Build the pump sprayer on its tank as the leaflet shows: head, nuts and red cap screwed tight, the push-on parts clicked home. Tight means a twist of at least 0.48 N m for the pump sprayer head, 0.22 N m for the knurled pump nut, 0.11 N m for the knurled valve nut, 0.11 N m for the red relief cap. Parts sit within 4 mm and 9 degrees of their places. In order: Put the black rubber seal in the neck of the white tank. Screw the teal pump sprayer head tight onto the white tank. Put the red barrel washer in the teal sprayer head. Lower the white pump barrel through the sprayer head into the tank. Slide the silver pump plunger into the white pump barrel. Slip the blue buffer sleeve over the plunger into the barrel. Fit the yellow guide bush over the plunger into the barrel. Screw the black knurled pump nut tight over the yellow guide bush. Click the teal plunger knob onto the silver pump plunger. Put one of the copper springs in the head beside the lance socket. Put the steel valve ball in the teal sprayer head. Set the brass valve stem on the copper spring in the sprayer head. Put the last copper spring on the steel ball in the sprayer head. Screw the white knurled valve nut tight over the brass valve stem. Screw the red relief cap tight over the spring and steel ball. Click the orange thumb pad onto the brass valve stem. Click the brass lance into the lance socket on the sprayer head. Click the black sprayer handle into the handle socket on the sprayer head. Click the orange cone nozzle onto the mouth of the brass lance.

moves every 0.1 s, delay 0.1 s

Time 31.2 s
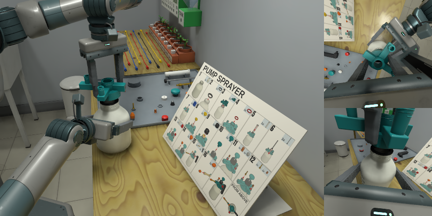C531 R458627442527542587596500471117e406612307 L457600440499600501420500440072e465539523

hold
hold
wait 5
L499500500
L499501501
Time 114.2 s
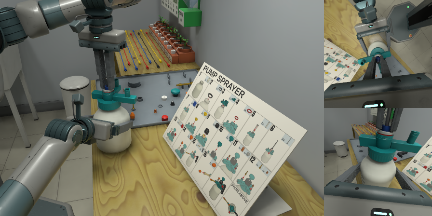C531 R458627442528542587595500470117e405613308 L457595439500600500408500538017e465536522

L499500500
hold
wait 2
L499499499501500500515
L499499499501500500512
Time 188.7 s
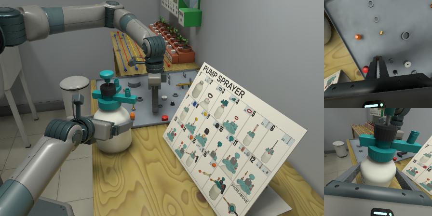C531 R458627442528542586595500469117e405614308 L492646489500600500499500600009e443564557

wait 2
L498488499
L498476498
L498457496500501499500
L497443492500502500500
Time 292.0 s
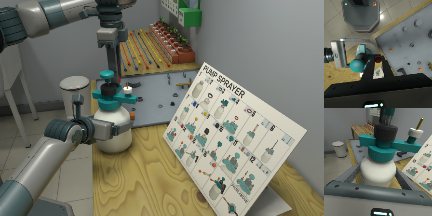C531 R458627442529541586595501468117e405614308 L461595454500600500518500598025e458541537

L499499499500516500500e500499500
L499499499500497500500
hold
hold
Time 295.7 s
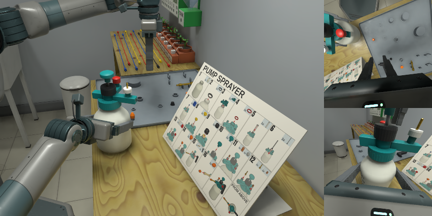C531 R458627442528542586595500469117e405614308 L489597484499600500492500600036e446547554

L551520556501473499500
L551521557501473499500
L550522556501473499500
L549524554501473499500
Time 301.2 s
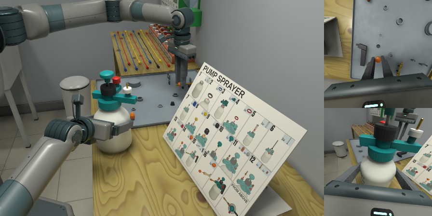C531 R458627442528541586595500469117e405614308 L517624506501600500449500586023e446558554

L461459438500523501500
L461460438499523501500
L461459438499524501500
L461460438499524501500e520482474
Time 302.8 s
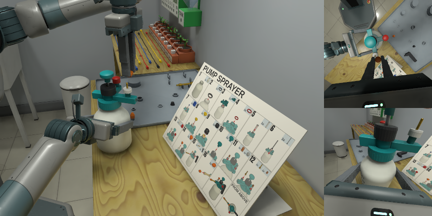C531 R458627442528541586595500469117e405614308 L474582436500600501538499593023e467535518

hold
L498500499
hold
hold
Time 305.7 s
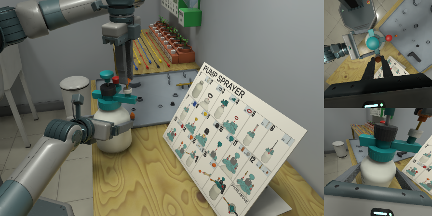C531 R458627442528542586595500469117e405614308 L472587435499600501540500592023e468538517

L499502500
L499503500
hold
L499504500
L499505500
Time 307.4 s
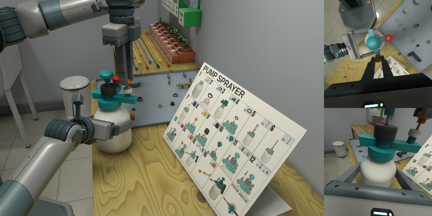C531 R458627442528542586595500469117e405614308 L472588435500600500540500592023e468538517

L499500499500500500512
hold
L498499499
hold
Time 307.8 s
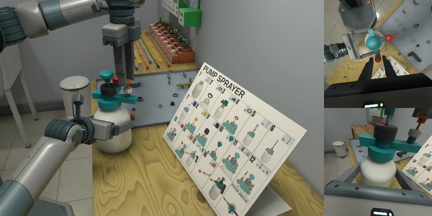C531 R458627442528542586595500469117e405614308 L472588434500600500540500592035e468538517

hold
hold
L500488502500499500500
L503480506500494500500e494481505
L512481523500478500500e487478520
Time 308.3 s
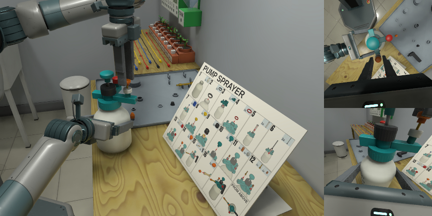C531 R458627442528542586595500469117e405614308 L472587435500600500539500592035e468538517

L521490541500461500500e481485536
L530504557500446500500e477499548
L535515565500438499500e476510551
L537523568500435499500e475516550
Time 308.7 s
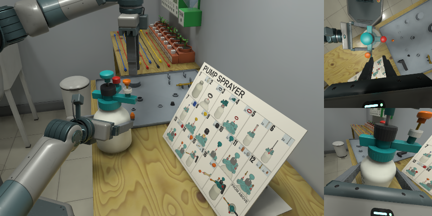C531 R458627442528542586595500469117e405613308 L479584446499600500501500600035e463533526

L536527569501434499500e475517546
L536529569501434500500
L536529568501434500500
L537529568501434499500
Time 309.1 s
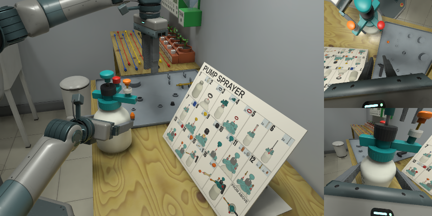C531 R458627442529542586595500468117e405614308 L491593467499600500436500577035e455538541

L536529568501434499497
L536529568501434499500e480515526
L536529569501434499500
L536529568501434499500
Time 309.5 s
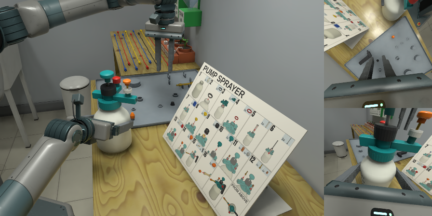C531 R458627442528542586595500468117e405614308 L502602488499600500402499518032e448544551

L537529568501434499500
L537529568501434499500
L537529568501434499500e496511505
L536529568501434499500e500510501
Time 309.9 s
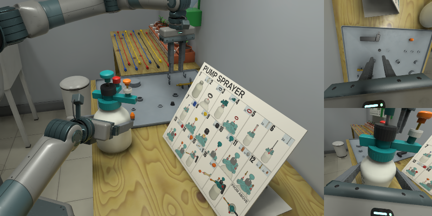C531 R458627442529542586595500468117e404614308 L514611509499600500413499450032e444548556

L536529568501435499500e503507497
L535529566501436499500
L535530564501438499500
L533531559501442499500
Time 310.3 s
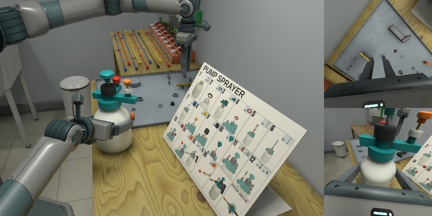C531 R458627442529542586595500468117e404614308 L525621530499600499465499406032e444551556

L529532553501448499500
L522531540501461499500
L514527526501474499500
L508519512
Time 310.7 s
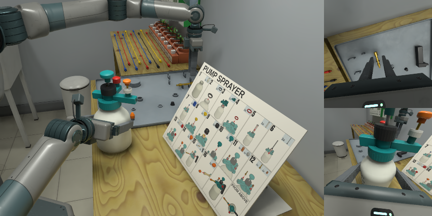C531 R458627442528542586595500469117e404614308 L534631546499600499517499401032e449555551

L503510504501494498500
hold
hold
hold
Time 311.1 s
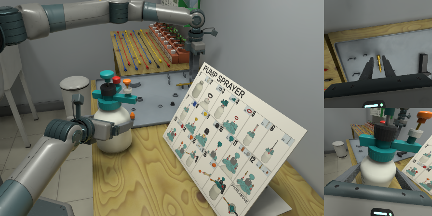C531 R458627442528542586595500469117e404614308 L536635548500600500525500403032e450558550

L499498499500500500500
hold
hold
hold
hold
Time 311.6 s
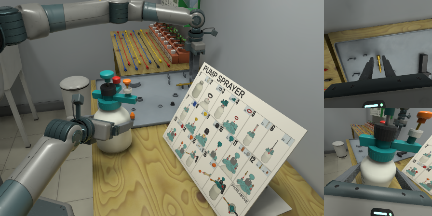C531 R458627442529542586595500469117e404614308 L536635548500600500525500403032e450558550

hold
hold
hold
L498498499
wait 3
L499498499
hold
hold
L498505499500501500500
L498511498
L498518498500502500500
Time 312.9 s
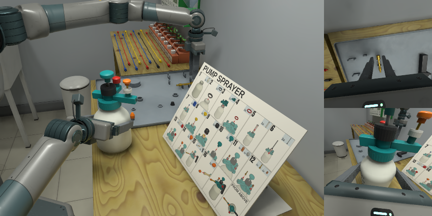C531 R458627442529542586595500469117e404614308 L536635548500600500525500403032e450558550

L498521498
L499520498
L498518499
L499512499
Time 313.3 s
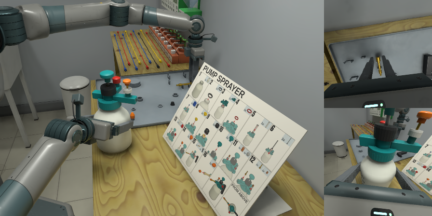C531 R458627442529542586595500469117e404614308 L535642547500600500523500403032e451561549

Le504500495
L499502499
hold
hold
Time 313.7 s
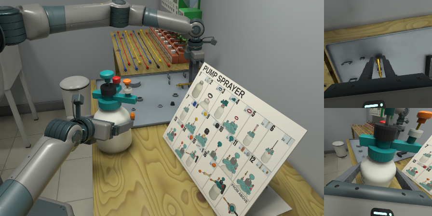C531 R458627442528542586595500469117e404613308 L536644547500600500523500403032e451561549

hold
hold
L498498499500500500468
hold
hold
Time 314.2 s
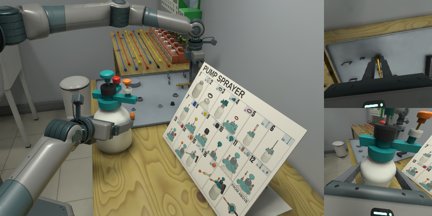C531 R458627442529542586595500469117e404613308 L536645547500600500523500403016e451561548

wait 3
L498488498
L496477495
L491464483500502500500
L483458470500504500500
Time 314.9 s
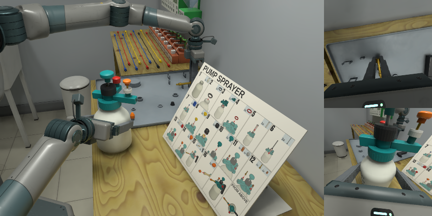C531 R458627442528542586595500469117e404613308 L535642547500600500523500403016e451560549

L478459459500506500500
L475464455500506500500
L478473461500505500500
L483480469500504501500
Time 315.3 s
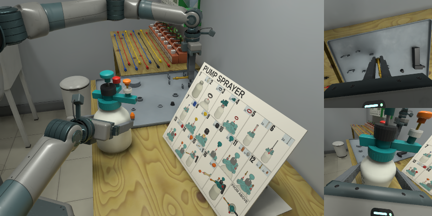C531 R458627442528542586595500469117e404613308 L530631537501600500518500402016e446555554

L487486476500503501500
L489488479500503501500
L486486471500504500500
L483482461499505500500e503492497
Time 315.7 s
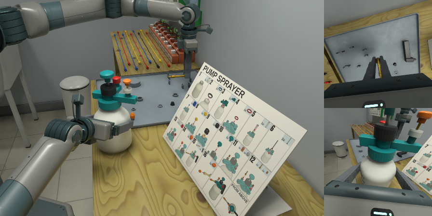C531 R458627442528542586595500469117e404613308 L526626528500600501515501401016e445553556

L479479447499507500500e504489495
L477476436499508501500
L478476429500509501500
L479476426500509501500
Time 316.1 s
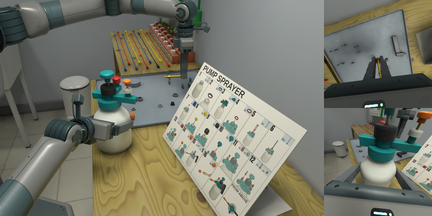C531 R458627442529542586595500469117e404614308 L521620515500600500508500400016e445551555

L481478424500509501500
L483479423500509500500e525487468
L485480422499509500500
L486481422500509500500
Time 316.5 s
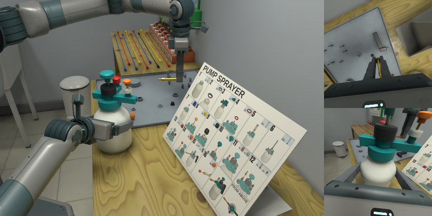C531 R458627442528542586595500469117e405614308 L515614492500600501499501400016e451548548

L487482422499509501500
L488482422500509501500e529488451
L488483422500509500500e528487448
L488483422500509500500e527486444
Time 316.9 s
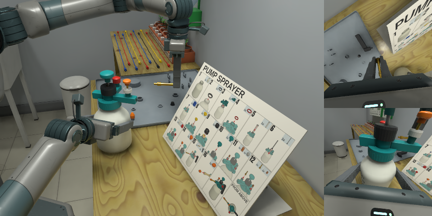C531 R458627442528542586595500469117e405614308 L511609468500600500489500401016e460544536

L487484423499509500500e524488445
L486485425499509500500
L484488428499508500500
L482491434500508500500
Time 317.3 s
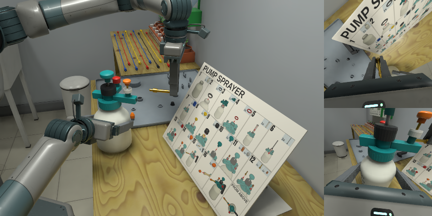C531 R458627442528542586595500469117e405614308 L508604445500600501480501402016e467539519

L481497451500506500500
L481503469
L485504485499502500500
hold
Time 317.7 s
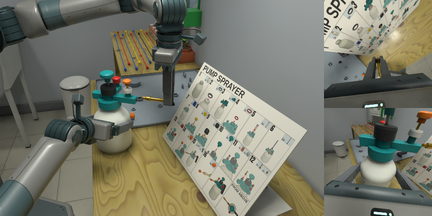C531 R458627442528541586595500469117e405614308 L503603428500600501473501404016e471538506

R499499500
hold
hold
hold
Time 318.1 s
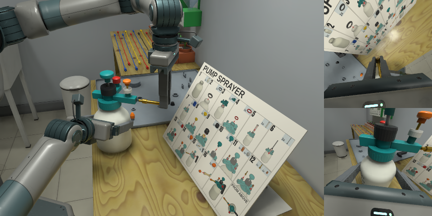C531 R458627442528542586595500469117e405614308 L501604426499600500472500404016e471539506

hold
hold
L499500500
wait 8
L498498500
L496498501
L495498501
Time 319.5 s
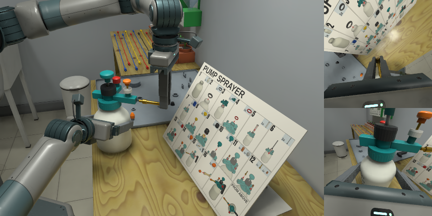C531 R458627442528542586595500469117e405614308 L501604427499600500472500404016e471539506

L494498501
L495498501
L495498501
L495499501
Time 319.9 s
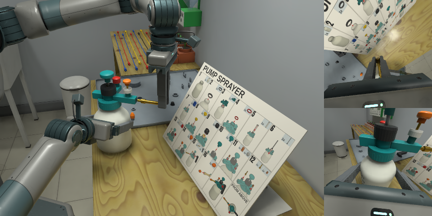C531 R458627442528542586595500469117e405614308 L500604427499600500472500404016e471539507

L494499501
L494499501e500497498
L494499501
L494499501
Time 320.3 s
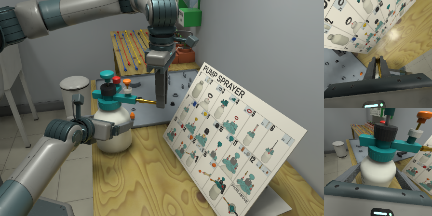C531 R458627442528542586595500469117e405614308 L498604427499600500472500404016e471539508

L494499501
L494499501
L494499501
L495499501
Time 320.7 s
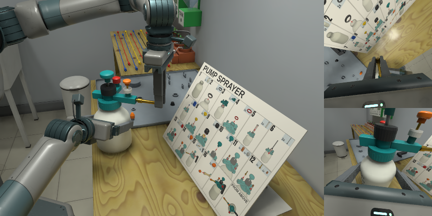C531 R458627442528542586595500469117e405614308 L497604428500600500472500404016e470538509

L495499501
L496499501
L495499501
L495499501
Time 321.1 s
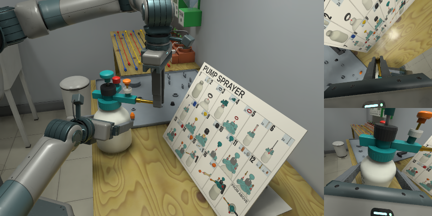C531 R458627442528542586595500469117e405614308 L496603428500600500472500404016e470538509

L494499501
L494499501
L494500501
L494500501
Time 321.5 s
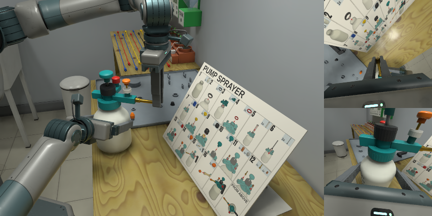C531 R458627442529542586595500469117e405614308 L495603428500600500473500404016e470538510

hold
hold
L498501500
L500501499501500501514
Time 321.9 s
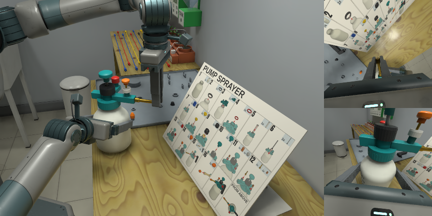C531 R458627442529541586595499469117e404614308 L495603428501600500473500404016e470538510

L501501499
hold
hold
hold
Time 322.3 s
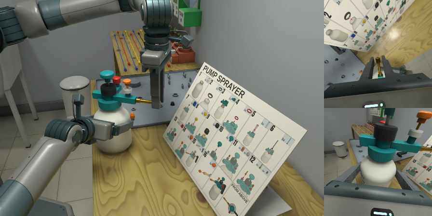C531 R458627442528542586595501469117e405614308 L496604428500600500473500404030e470538509

hold
L499488501
L501479505500499500503
L508473520500495498500
